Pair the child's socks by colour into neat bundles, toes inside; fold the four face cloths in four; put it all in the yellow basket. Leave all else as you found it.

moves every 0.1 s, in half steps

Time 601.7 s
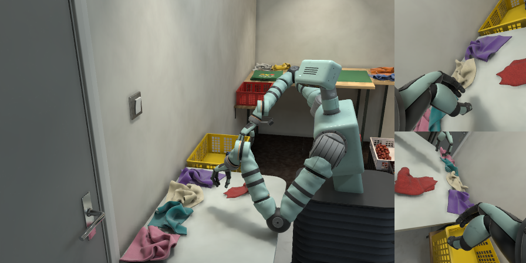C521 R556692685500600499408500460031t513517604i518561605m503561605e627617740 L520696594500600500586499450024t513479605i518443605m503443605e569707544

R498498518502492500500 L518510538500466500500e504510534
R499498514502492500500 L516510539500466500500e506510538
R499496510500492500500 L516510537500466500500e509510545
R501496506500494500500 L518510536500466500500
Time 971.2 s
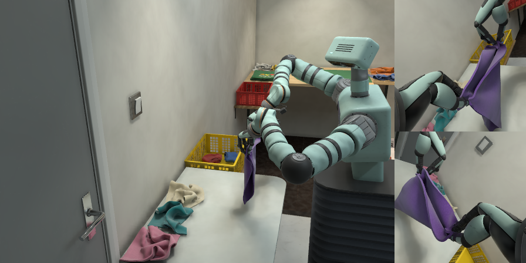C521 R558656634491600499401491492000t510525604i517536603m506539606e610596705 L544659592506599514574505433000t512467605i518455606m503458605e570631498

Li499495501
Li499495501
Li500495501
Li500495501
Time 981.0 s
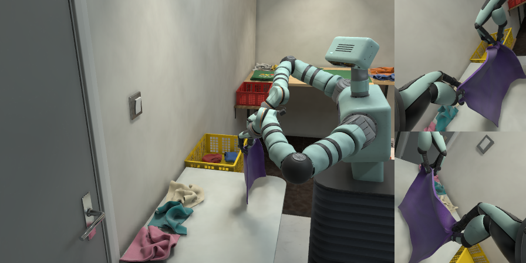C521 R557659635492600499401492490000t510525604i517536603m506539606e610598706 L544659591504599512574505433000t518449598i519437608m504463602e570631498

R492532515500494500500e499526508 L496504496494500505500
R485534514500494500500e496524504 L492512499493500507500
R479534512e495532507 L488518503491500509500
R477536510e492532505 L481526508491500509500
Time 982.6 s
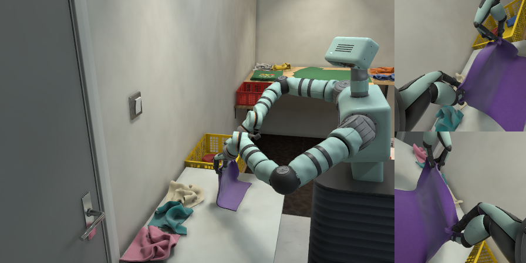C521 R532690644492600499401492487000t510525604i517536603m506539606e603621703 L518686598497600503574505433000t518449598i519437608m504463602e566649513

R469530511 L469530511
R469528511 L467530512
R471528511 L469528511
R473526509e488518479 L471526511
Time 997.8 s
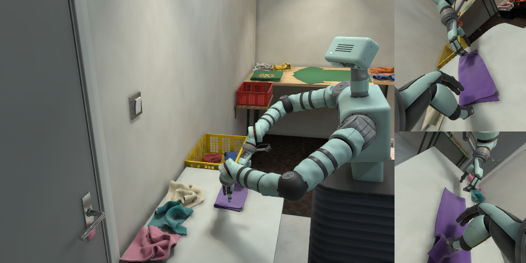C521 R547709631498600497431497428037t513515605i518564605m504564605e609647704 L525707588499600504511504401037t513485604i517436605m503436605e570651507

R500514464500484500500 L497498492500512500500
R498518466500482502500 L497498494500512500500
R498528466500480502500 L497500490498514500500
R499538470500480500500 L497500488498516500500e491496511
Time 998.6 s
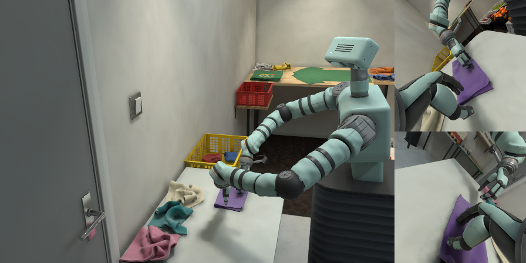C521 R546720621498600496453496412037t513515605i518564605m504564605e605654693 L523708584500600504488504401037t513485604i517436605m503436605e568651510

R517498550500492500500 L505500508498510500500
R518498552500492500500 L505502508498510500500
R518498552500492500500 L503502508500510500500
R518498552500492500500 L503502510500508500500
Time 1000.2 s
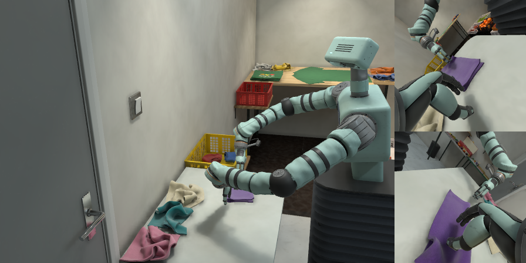C521 R546712646500600497470497405037t513515605i518564605m504564605e612650705 L524712591501600504470504405037t513485604i517436605m503436605e566655519

hold
hold
R504500496 L509498505500496500500
R503500494 L515498510502492500500
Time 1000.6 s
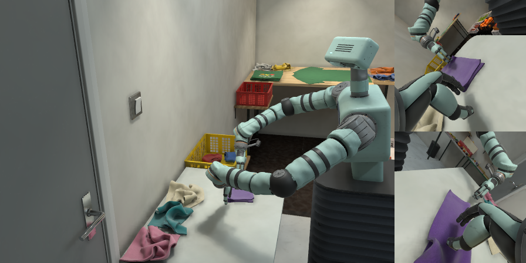C521 R546712645500600497470497405037t513515605i518564605m504564605e612650705 L525712591501600504472504404037t513485604i517436605m503436605e566655519

R505500491500498500500 L520500516502490500500
R507502487 L524502522502488500500
R506502485500498502500 L529502525504486500500
R504502483 L531502527506486499500
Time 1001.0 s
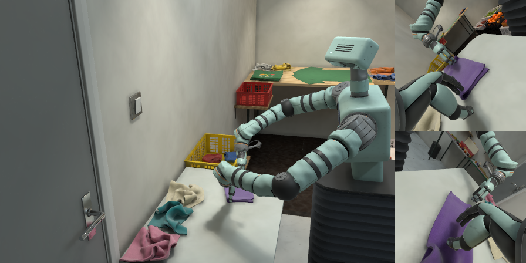C521 R546713642499600497472497404037t513515605i518564605m504564605e611651704 L530713596501600506482506402037t513485604i517436605m503436605e567656516

R504502483500498500500 L531502527504484500500
R506502483 L529502527504484500500
R506502485500498500500 L529502525504486500500
R505502487 L527502523504488500500
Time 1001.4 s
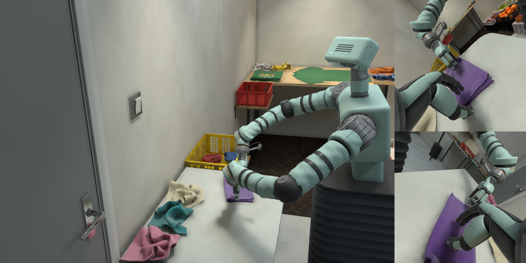C521 R547714639499600497473497404037t513515605i518564605m504564605e610652702 L536714602501600509493509401037t513485604i517436605m503436605e569658515

R503500490 L522500518504490500500
R503500492500498500500 L515500512502492500500
L509498507
hold
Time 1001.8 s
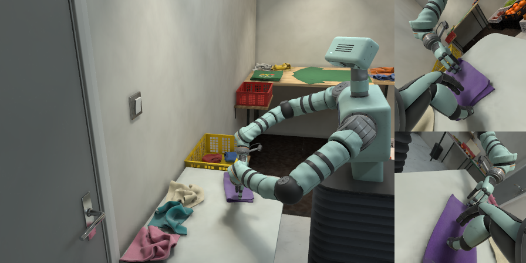C521 R547715637500600497474497404037t513515605i518564605m504564605e610652701 L539715605500599510498510401037t513485604i517436605m503436605e570659515

hold
R504498502 L505500506
R505500506 L505504510
R505502508 L505506512
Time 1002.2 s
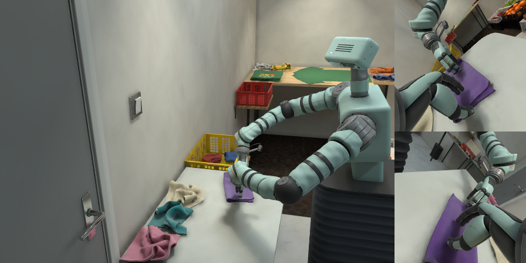C521 R548715638500600497474497404037t513515605i518564605m504564605e610653701 L539716606501599510498510401037t513485604i517436605m503436605e570660516

R505504508 L505508514
R503504508 L505512514
R503506508 L505514510
R505508506 L503516506
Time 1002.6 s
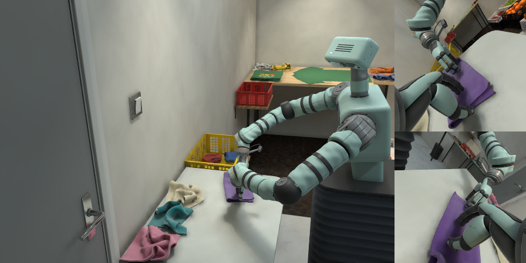C521 R548717640500600497474497404037t513515605i518564605m504564605e611654702 L540719609501599510498510401037t513485604i517436605m503436605e570662518

R504510504e500502498 L502516502
R504508502 L502512500
R502504502 L502508500
R502502502
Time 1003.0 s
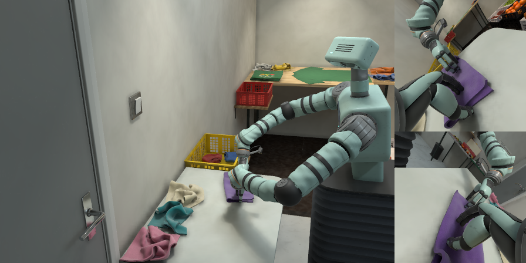C521 R548719640499600497474497404037t513515605i518564605m504564605e611654701 L540722609500599511498511401037t513485604i517436605m503436605e570663519

hold
L502504500t500500501m500500501
hold
Li501499501
hold
Lt500497500i500502500m500503500
Lt500495500i500506500m500506500
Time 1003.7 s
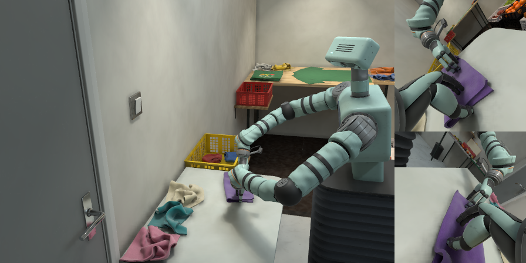C521 R548720640499600497474497404037t513515605i518564605m504564605e611654701 L540721609500599510498510401035t513485605i518437606m503437606e570663519

hold
Lt500495500i500506500m500506500
Lt500495500i500507500m500506500
Lt500495500i500507500m500506500
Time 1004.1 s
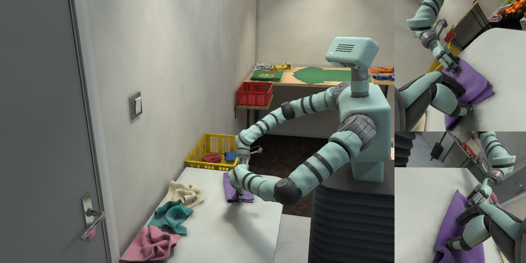C521 R548720640499600497474497404037t513515605i518564605m504564605e611654701 L540721609500599511498511401025t513481605i518443606m503443606e570663519

Lt500494500i500507500m500506500
Lt500494499i500508499m500506499
Lt500494499i500509499m500506499
Lt500495500i500508499m500506500
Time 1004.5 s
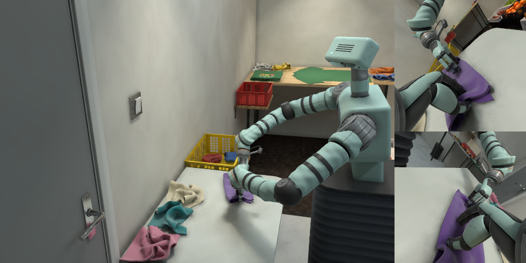C521 R548720641499600497474497404037t513515605i518564605m504564605e611654701 L540721609500599511498511401013t513475604i518450606m504449605e570664519

Li500502499m500505500
Lt499495500m500505500
Lt500494499m500502499
Lt500493500m500501500
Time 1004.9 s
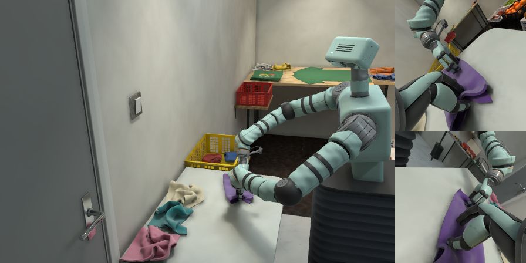C521 R548720641499600497474497404037t513515605i518564605m504564605e611654701 L540721609500599511498511401010t513473605i518450605m504451605e570664519

Lt500493500
Lt501494498i500503499m500502499
Lt502486495i499509497m500507498
Lt503479491i499514495m500509497
Lt503478491i499515495m500510497
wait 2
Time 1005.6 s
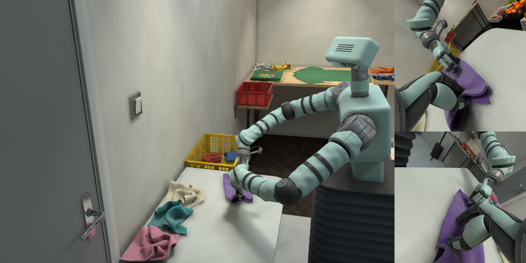C521 R548720641499600497474497404037t513515605i518564605m504564605e611654701 L540721609500599511498511401004t512469605i518453605m503451606e570664519

L502506498m501509496
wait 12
L502500496498500500500
L501496494
L501490494496502500500
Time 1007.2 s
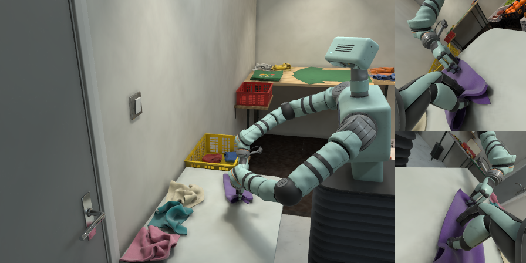C521 R548720641500600497474497404037t513515605i518564605m504564605e611654701 L540721608500599510498510401004t512469605i518453605m504451606e570663519

L501482494494502501500
L501478494
L500476496496500500500
L500480496496502500500
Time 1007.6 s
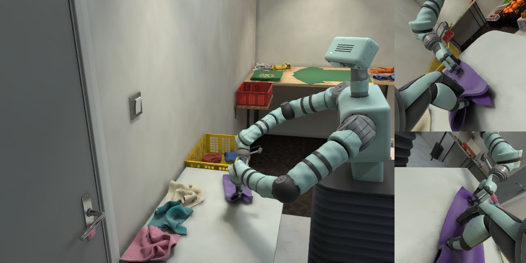C521 R548719640499600497474497404037t513515605i518564605m504564605e611654702 L539717607500600506497506400004t512469605i518453605m504451606e569660518

L502486496496502500500
L502490498
hold
hold
hold
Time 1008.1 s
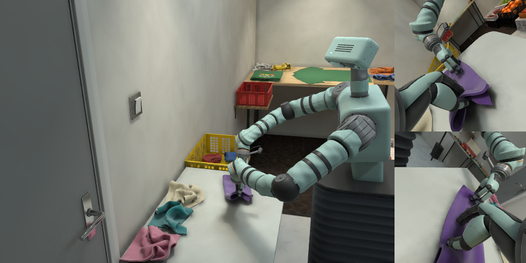C521 R548720640500600497474497404037t513515605i518564605m504564605e611654702 L539716607500600505496505400004t512469605i518453605m504451606e568658518

L500498496500502500500
L495498490500504500500
L493498487500506500500
L490498483500506500500
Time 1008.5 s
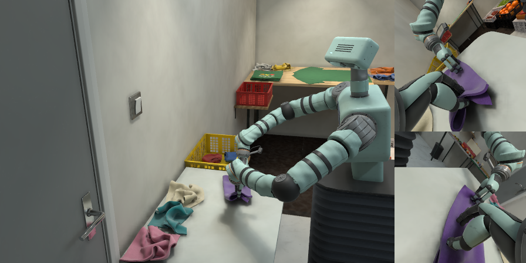C521 R548720640500600497474497404037t513515605i518564605m504564605e611654702 L538716605500600505493505400004t512469605i518453605m504451606e568658517

R502498502 L488500479500506500500
L488500479500508500500
R502496502 L486500477500510500500
R500496504 L488500477500510500500
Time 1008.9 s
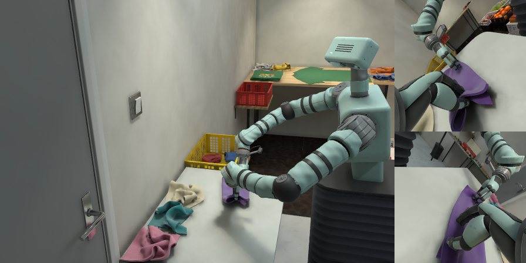C521 R548720641500600497474497404037t513515605i518564605m504564605e611654702 L534716600501600506487506401004t512469605i518453605m504452606e569658516

L488500477500508500500
L488498477498508500500
L488498479498508500500
R502498502 L490498483500508500500
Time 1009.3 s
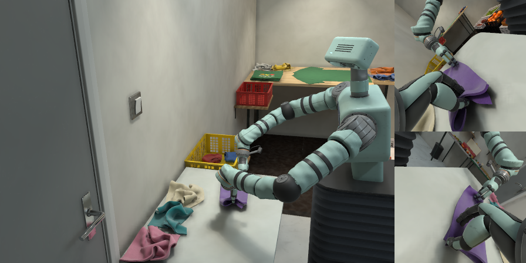C521 R548719641500600497474497404037t513515605i518564605m504564605e611654702 L531717595501600505480505402004t513469605i518453605m504452606e569658516

L493498487500506500500
L495498488
L497498494500502502500
hold
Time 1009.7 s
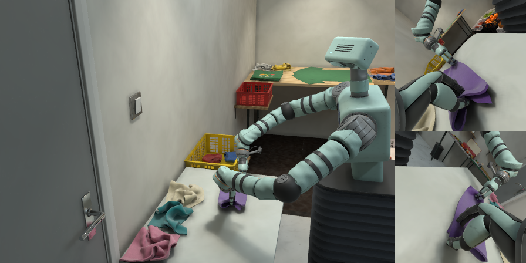C521 R548720641500600497474497404037t513515605i518564605m504564605e611654702 L530717593501600505477505403004t513469605i518453605m504452606e569658516

L502496500
hold
R502496502
R500492502498500500500
R498488502
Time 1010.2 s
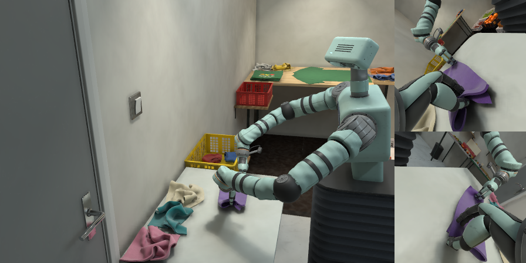C521 R548719642500600496474496404037t513515605i518564605m504564605e611654702 L529717593501600505477505403004t513469605i518453605m504452606e569658516

R494484503496500502500
R490482503
R488482503496500500500
R488482503494500501500
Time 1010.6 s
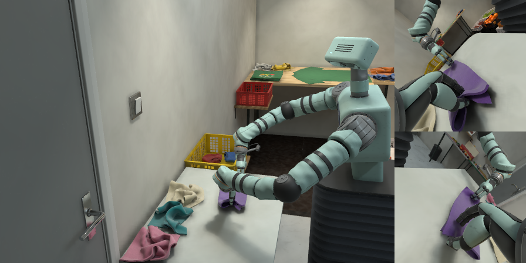C521 R545716642499600494474494404037t513515605i518564605m504564605e611654702 L529717593501600505477505403004t513469605i518453605m504452606e569658516

R486484501494500503500
R485486496
R489490495498500500500
R491492495498500500500
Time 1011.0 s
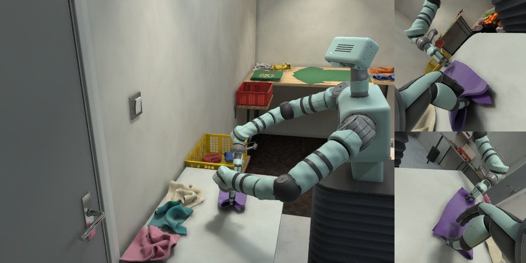C521 R542714642498600490474490404037t513515605i518564605m504564605e609654700 L529717593501600505477505403004t513469605i518453605m504452606e569658516

hold
hold
hold
R498500500
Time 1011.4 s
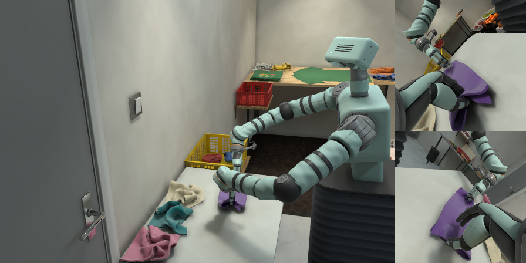C521 R541714641498599490474490404037t513515605i518564605m504564605e609654699 L529717593501600505477505403004t513469605i518453605m504452606e569658516

R492504501500498502500
R488508499500496502500
R486512499500496500500
R488514499500496500500
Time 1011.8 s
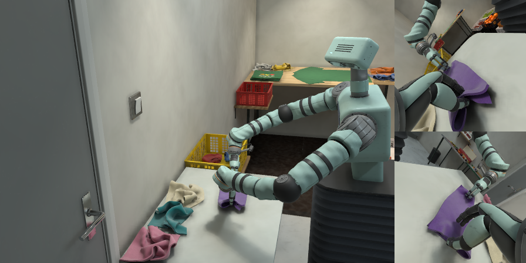C521 R538716641498599490477490403037t513515605i518564605m504564605e607655695 L529717593501600505477505403004t513469605i518453605m504452606e569658516

R490516499500496500500
R494518501
R498518500500498502500
R500514498
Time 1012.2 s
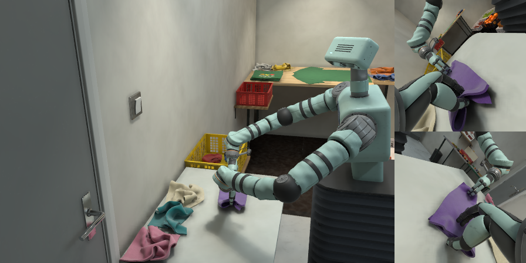C521 R536721641498599489479489403037t513515605i518564605m504564605e605658690 L529717593501600505477505403004t513469605i518453605m504452606e569658516

R500510500
R502504500
Rt499500500i500501500
hold
hold
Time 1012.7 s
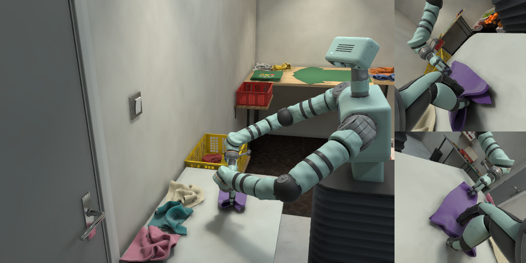C521 R536721641498599490479490403037t513515604i518564605m504564605e605658689 L530717593501600505477505403004t513469605i518453605m504452606e569658516

hold
Rt499505500i500496500m500495500 L502498504
L503498508
Ri500495500 L503496512e493494511
Rt500505500i500496500m500495500 L503496512
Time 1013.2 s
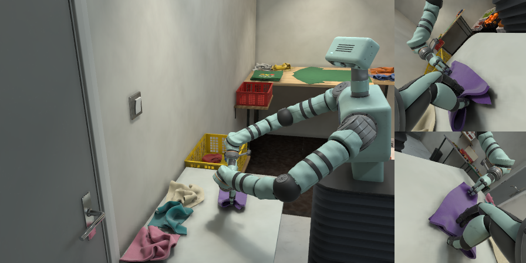C521 R536721641498599490479490403031t513517605i518560605m504560605e605658689 L530717594501600505477505403004t513469605i518453605m504452606e568658517

Ri500496500 L503496510
Rt500505500i500495500m500495500 L503496510
Rt500505500i500495500m500495500 L503496510
R504504502t500506500i500495500m500495500 L503498510
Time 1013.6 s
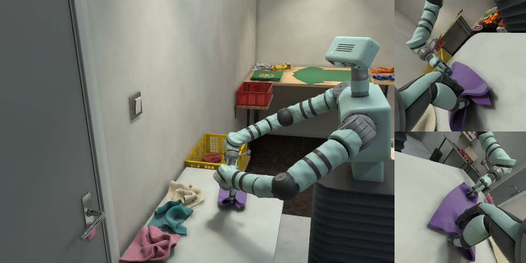C521 R535721641498599490479489403023t513521605i518556605m504556605e605658689 L530717596501600505477505403004t513469605i518453605m504452606e567657518

Rt500506500i500495500m500495500 L503498510
Rt500506500i500494500m500495500 L503496510
Rt500506500i500494500m500495500 L503496510
Rt499506500i500493500m500495500 L503498510
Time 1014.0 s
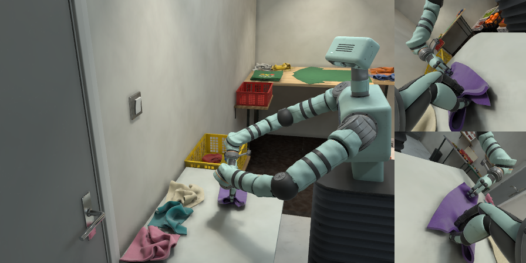C521 R535721641498599489479489403013t513526605i518552606m504552605e605658689 L530717598501600505477505403004t513469605i518453605m504452606e567658520

Rt499507499i500497499m500495500
Rt500508499m500494500
Rt500507499m500494500
Rt500506500m500500499
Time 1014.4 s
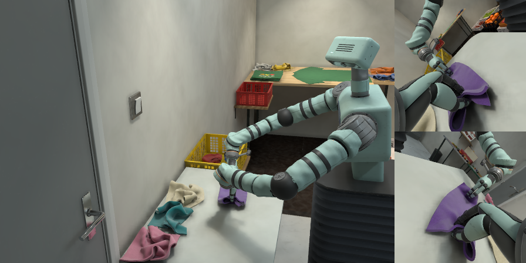C521 R535721640497599489479489403005t512531605i518550605m504548606e605658689 L531717599501600505477505403004t513469605i518453605m504452606e567658520

Rt500506500
Rt501508499
Rt501509498i500497499m500498500
Rt502513495i499492498m500495499
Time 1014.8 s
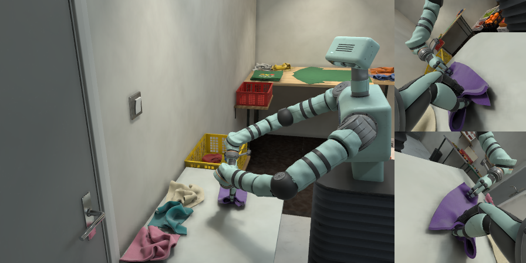C521 R536721641498599489479489403002t512535605i518550606m504549605e605658689 L531717599501600505477505403004t513469605i518453605m504452606e567658520

Rt503520491i499487495m500492497
Rt503522489i499485494m500491496
R504502502m500492497 L500496502
R506498501502502500500 L500492502
R506490501504502498500 L502490502500502500500
R508482501504502498500 L504486502498502500500
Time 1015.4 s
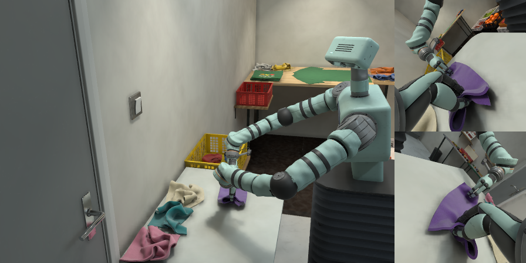C521 R536721641498600491478490403000t512536605i517549605m503548605e605658690 L530716599501600505477505403004t513469605i518453605m504452606e567657520

R510474501504502500500 L504484500498502500500
R512468501504504500500 L502484500
R512468501504504500500 L502484500500502500500
R510472499504504498500 L502484500498504500500
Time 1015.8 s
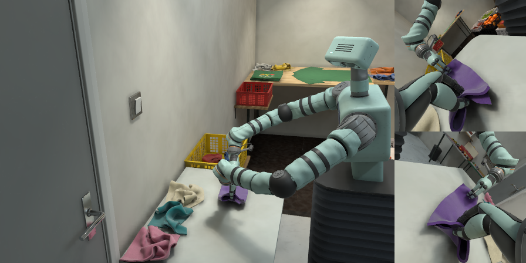C521 R538715641498600494475494403000t512536605i517549605m503548605e606654695 L530713599501600504475505403004t513469605i518453605m504452606e566656520

R508476499504502498500t503522490e495478509 L502486500
R506480501504502500500 L502488500
R506486499
L502494502
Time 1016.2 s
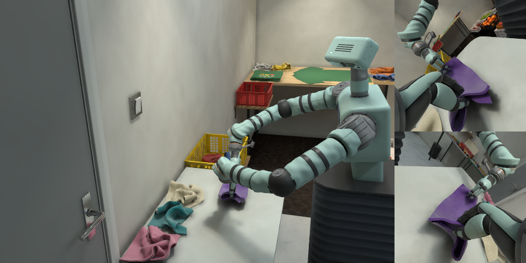C521 R539711641499600497473496404000t512536605i517549605m503548605e606650697 L530711599501600504474504403004t513469605i518453605m504452606e565655520

hold
hold
hold
hold
R508488495 L506488495500502500500
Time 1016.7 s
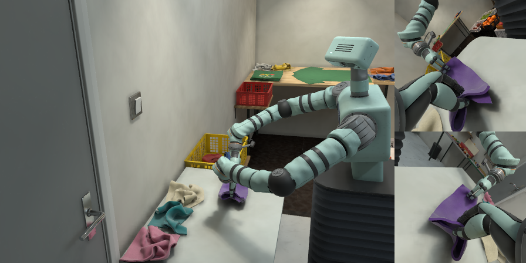C521 R539711641499600496474496404000t512536605i517549605m503548605e606650697 L530711599501600504474504404004t513469605i518453605m504452606e565654520

R511478489500502500500 L507478493
R514470484 L509470491500502500500
R520464478500502500500 L511464487500502500500
R523462473500504500500 L514460482500504500500
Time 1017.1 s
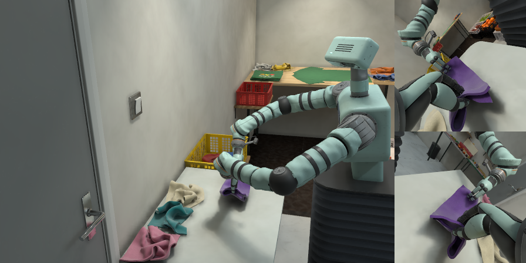C521 R542704637499600497472497404000t512536605i517549605m503548605e606646700 L532704596501600504472504404004t513469605i518453605m504452606e565651516

R525462467 L518456482
R526466465 L522454482
R528468465 L524456481500502498500
R529474467 L526460481
